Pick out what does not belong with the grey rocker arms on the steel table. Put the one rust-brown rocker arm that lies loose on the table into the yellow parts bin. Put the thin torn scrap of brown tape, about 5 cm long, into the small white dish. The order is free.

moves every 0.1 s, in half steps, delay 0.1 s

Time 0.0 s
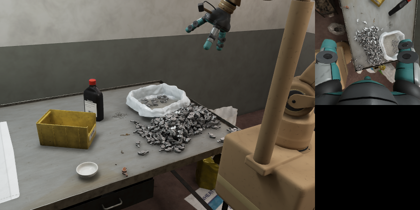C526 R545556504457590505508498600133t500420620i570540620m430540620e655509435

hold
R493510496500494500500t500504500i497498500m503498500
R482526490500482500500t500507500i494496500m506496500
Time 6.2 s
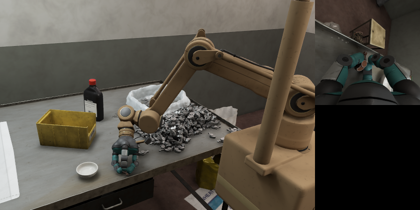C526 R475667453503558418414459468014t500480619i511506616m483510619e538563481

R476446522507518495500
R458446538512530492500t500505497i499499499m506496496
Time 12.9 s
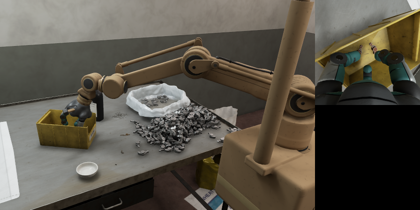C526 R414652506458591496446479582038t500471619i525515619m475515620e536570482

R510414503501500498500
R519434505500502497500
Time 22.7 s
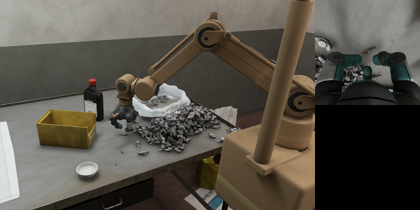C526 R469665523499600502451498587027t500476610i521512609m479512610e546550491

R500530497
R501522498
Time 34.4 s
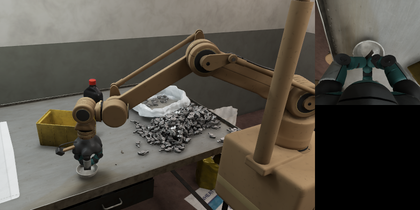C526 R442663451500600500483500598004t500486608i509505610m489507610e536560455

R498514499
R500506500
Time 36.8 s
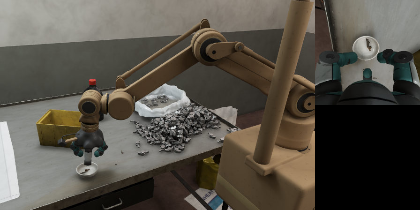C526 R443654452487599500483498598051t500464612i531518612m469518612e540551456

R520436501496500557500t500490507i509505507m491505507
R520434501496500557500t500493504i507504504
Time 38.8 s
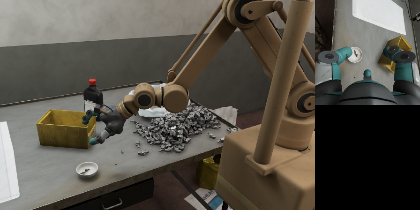C526 R450630452424565496487491599075t500452620i542524620m459524620e560523457

done
